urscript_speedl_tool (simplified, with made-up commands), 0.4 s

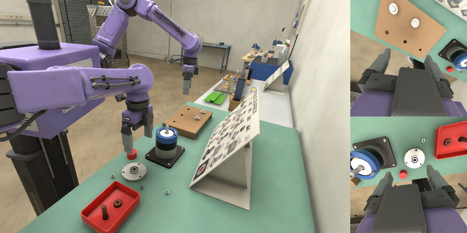R -97 360 497, 0 100 1, -47 1 -88, 94. L 79 291 866, 0 100 0, -17 0 -98, 94. Base. Camera 488, 3 46 89, 100 -7 0

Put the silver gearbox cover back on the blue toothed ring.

right: speedl(in_tool([-0.008, 0.038, 0.146, 0.00, 0.01, 0.09]), a=5)
right: rq_move(0)
left: speedl(in_tool([0.000, 0.000, 0.000, 0.00, 0.00, 0.00]), a=5)
left: rq_move(0)
set_base([0.000, 0.000, 0.000])
